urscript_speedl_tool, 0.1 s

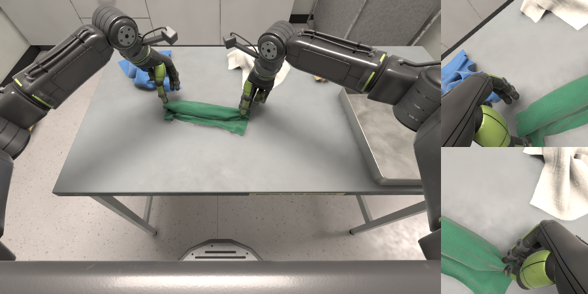R 69 484 428, -27 84 -47, 16 52 84, 0, tips 14 37 125, 24 48 125, 6 48 126, -10 43 56, -22 42 51. L -147 444 463, 13 95 -29, -18 -26 -95, 60, tips 15 -9 124, 24 -84 126, 6 -84 125, -10 -41 65, -22 -39 59. Base. Head 0 58. Camera 1326, 0 85 53, 100 0 0

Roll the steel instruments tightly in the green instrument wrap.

speedl(in_tool([0.000, 0.000, 0.000, 0.00, 0.00, 0.00]), a=5) # right
rq_move(255) # right
set_thumb([0.000, 0.000, 0.000]) # right
set_index([0.000, 0.000, 0.000]) # right
set_middle([0.000, 0.000, 0.000]) # right
set_ring([0.000, 0.000, 0.000]) # right
set_little([0.000, 0.000, 0.000]) # right
speedl(in_tool([0.000, -0.026, 0.004, -0.59, -0.03, -0.11]), a=5) # left
rq_move(94) # left
set_thumb([0.000, 0.000, 0.000]) # left
set_index([0.000, 0.000, 0.000]) # left
set_middle([0.000, 0.000, 0.000]) # left
set_ring([0.000, 0.000, 0.000]) # left
set_little([0.000, 0.000, 0.000]) # left
set_base([0.000, 0.000, 0.00])
set_head([0.00, 0.00])
